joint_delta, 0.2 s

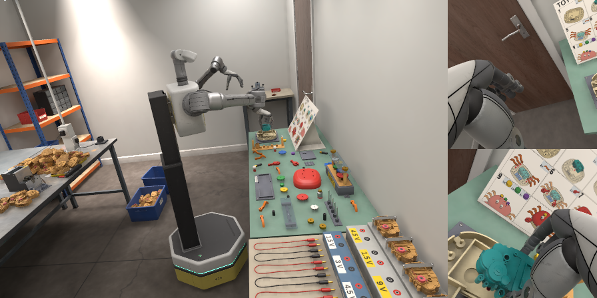R joints 83 2 -78 61 -135 87 -80, 625 177 103, 0 1 -100, 93 -36 -1, 35, tips 13 14 134, 17 83 135, 7 48 67, -11 47 60. L joints 15 74 18 133 73 -97 40, 499 454 377, 0 0 -100, -100 0 0, 104, tips 9 10 133, 25 -112 135, 7 -113 135, -11 -113 131. Torso joints 764. Base. Camera -144 -1706 807, 20 90 -38, 95 -27 -15

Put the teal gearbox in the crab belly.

R496473500432489461477485t501529495i502471493m500500500r500499500 L500500500501501500501500 B500500500
